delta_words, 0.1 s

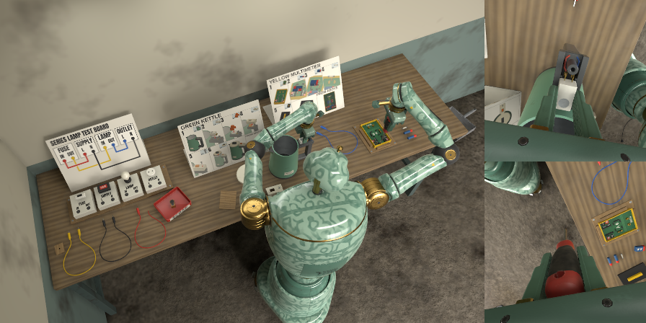R 576 1443 1049, 0 100 0, -14 0 99, 32. L 242 1654 1130, 0 100 0, 34 0 -94, 21. Base. Camera 1862, -3 85 52, 100 3 0

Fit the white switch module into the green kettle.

R right 0 close 32 L down 4 tipaway 0 close 21 B500500500
